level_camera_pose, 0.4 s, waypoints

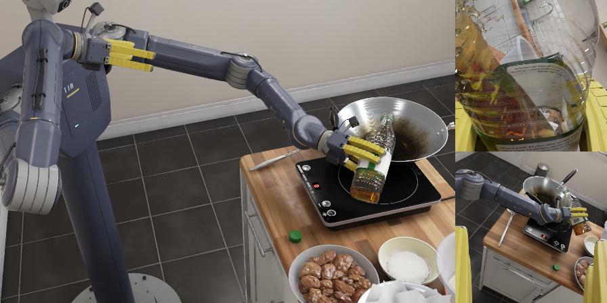R -241 654 1224, 82 42 40, 52 -21 -83, 110. L 370 994 1173, 80 8 -60, -15 -93 -32, 72. Camera 2097, -3 62 79, 100 5 0
R440664556582542540552479417110 L592749543580508440485407468072

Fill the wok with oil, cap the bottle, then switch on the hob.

R440664556581543540552480417070 L584750543575513435471419449063
